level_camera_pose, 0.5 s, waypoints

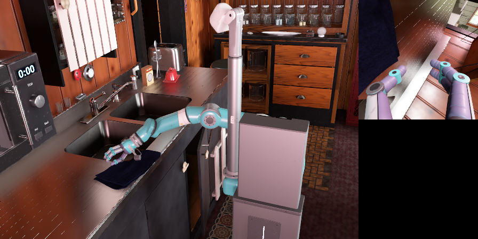R -355 829 1298, -82 45 -36, -22 -82 -53, 39, tips 0 -27 122, 10 26 123, -10 26 123. Camera 1839, -3 45 89, 100 7 0
R411707574418545464478418447039t500500500i500500500m500500500

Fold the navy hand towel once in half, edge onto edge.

R413707575419545464468413463042t500499500i500501500m500501500
